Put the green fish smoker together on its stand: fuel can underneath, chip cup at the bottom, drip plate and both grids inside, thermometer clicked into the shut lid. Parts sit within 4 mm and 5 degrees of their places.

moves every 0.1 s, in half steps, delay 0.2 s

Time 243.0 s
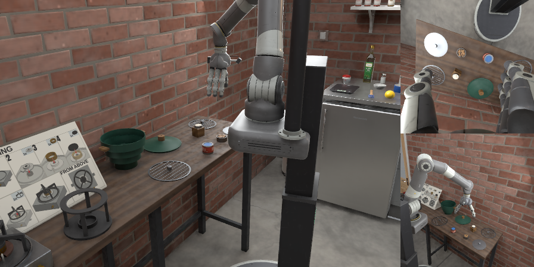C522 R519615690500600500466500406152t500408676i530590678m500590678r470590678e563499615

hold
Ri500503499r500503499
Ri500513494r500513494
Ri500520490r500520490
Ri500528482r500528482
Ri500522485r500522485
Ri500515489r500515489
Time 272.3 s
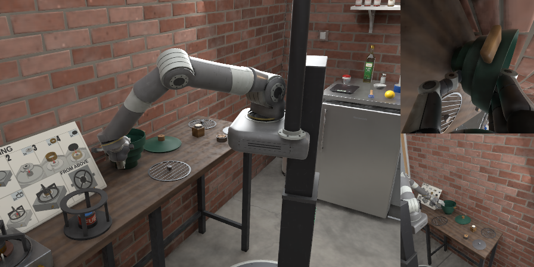C522 R406669613492562578493422562009t500481676i530515677m500512677r470515677e476558530

R501468499t500515494i500497499
R500478500t500516493
R501486499t500517493
R501492499
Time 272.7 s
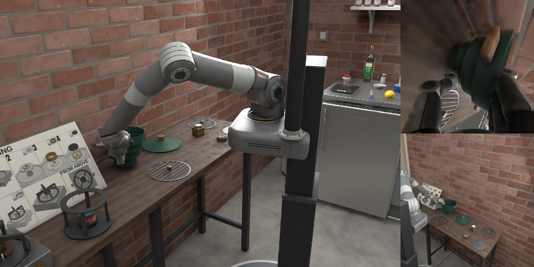C522 R406663613492563577493422563009t500479676i530514677m500511676r470514677e478552530

Rt500518492i500497499m500498499r500496499
R500496500507500502500
Rt500520491i500496499m500497499
hold
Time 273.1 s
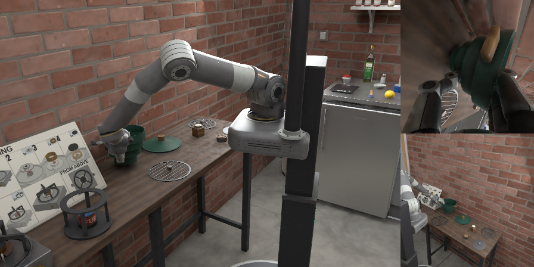C522 R406662613492563577493422562008t500479676i530514676m500511676r470514677e479552530

R502484496t500521491r500495499
R502464493t500522490
R501442477
R499424453506498500500t500524489i500496499m500497499r500495498
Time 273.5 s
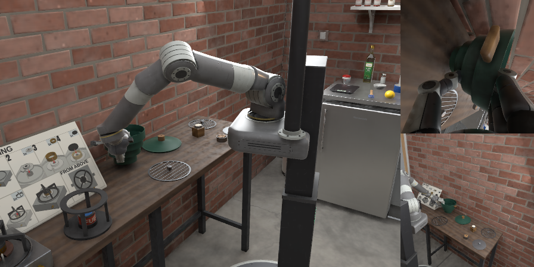C522 R406661613492562578494421562007t500480676i530513676m500510675r470513676e479552529

R496424426506496500500e542454481
R496438408506494500500t500525488i500495499r500495498e541464477
R496454399506494500500e539482465
R495464395506494500500t500526487m500496499e536496460
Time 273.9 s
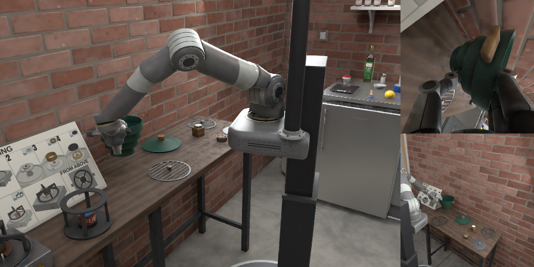C522 R406645601490562578492421561006t500480676i530513676m500510675r470512676e488539527

R495474392506494500500e532506458
R495480392506494500500t500527486i500495498r500495499e529512461
R495484392506492500500e525516462
R495486392506492500500t500529485i500494498m500496499r500494499e522520462
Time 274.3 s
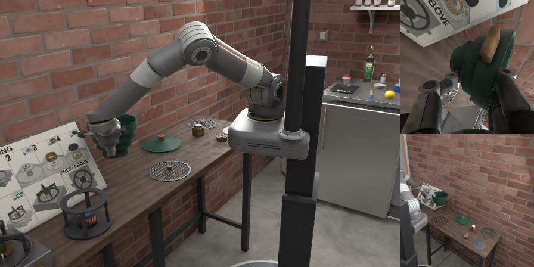C522 R405639577485561578489421560005t500480676i530512676m500509675r470512675e495539519

R495488392506494500500e521524463
R495490392504494502500t500530484m500495499r500493498e518528466
R495490392504492502500e518532466
R495490392506492500500t500531483m500495498e513536467
